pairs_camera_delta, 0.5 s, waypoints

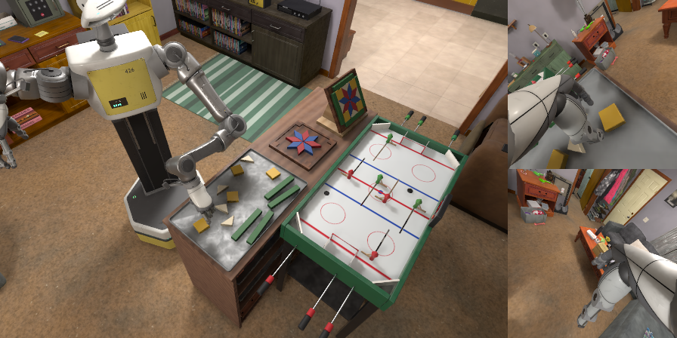R -736 -61 947, 0 63 77, 5 77 -63, 104, tips 9 -10 133, 25 112 135, 7 113 135, -11 113 131. L -204 188 1216, 0 63 78, -65 -59 48, 36, tips 13 -14 134, 16 -87 136, 6 -47 81, -10 -43 71. Base. Camera 1129, 0 -64 -77

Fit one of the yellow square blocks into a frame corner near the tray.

R: position x=+1 y=+0 z=+0 rotation rx=+0.0 ry=-0.3 rz=-0.7 | L: position x=-15 y=+23 z=+6 rotation rx=-0.6 ry=-0.1 rz=+0.1 thumb thumb_x=+0 thumb_y=+0 thumb_z=+0 index index_x=+0 index_y=+1 index_z=+0 middle middle_x=+1 middle_y=+0 middle_z=-1 ring ring_x=+0 ring_y=+0 ring_z=+0 | base forward=+0 left=+0 turn_left=+0.0
